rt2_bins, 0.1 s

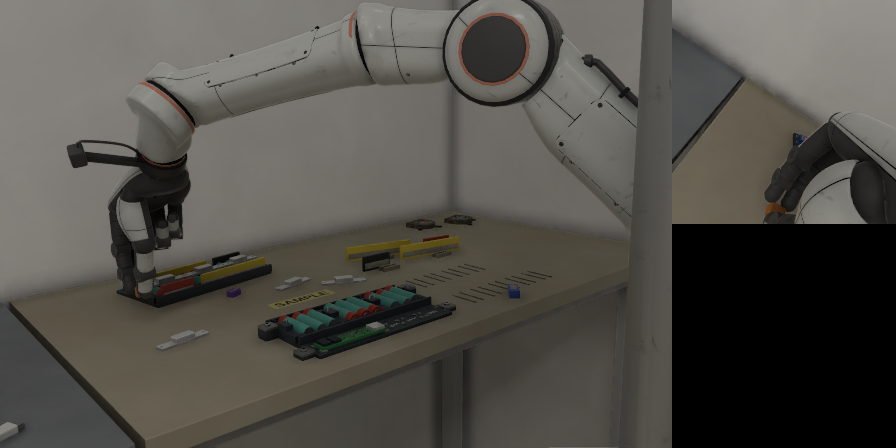R 405 711 871, 0 1 -100, 82 58 1, 9, tips 21 50 176, 34 79 178, 9 81 178, -14 58 87, -30 57 79. Base. Camera -518 355 1149, 98 7 -21, 7 -100 -3

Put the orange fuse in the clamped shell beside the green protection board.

0 127 109 128 128 126 130 255 128 128 128 128 128 128 128 128 128 128 128 128 128 128 128 128 128 128
